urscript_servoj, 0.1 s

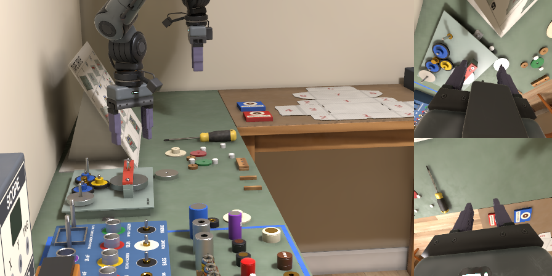R joints 38 57 -106 123 -43 -53 -44, 143 -229 182, 0 0 -100, 1 -100 0, 46. L joints 42 47 -94 89 -46 -30 62, 330 273 107, 0 0 -100, -86 -51 0, 71. Torso joints 716. Base. Camera 267 1793 526, -7 -96 -27, -100 8 -2
servoj([0.6582, 0.9895, -1.8474, 2.1460, -0.7572, -0.9289, -0.7702]) # right
rq_move(131) # right
servoj([0.7380, 0.8153, -1.6457, 1.5483, -0.8094, -0.5179, 1.0789]) # left
rq_move(64) # left
set_torso([0.716])
set_base([0.000, 0.000, 0.0000])

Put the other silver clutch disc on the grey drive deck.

servoj([0.6573, 0.9903, -1.8484, 2.1468, -0.7558, -0.9298, -0.7711]) # right
servoj([0.7100, 0.8170, -1.6316, 1.5549, -0.7983, -0.5357, 1.1389]) # left
